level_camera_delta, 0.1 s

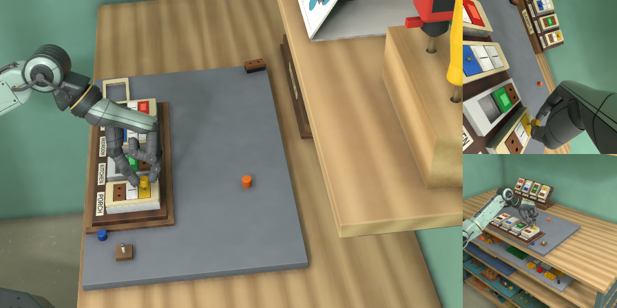R -212 975 1004, 13 87 -48, 97 0 26, 3, tips 20 42 148, 21 74 150, 8 54 76, -14 51 68. Camera 1071, -3 68 73, 100 5 0

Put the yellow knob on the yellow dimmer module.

R500501500500500500497t500504499i500495499m500499502r500499501
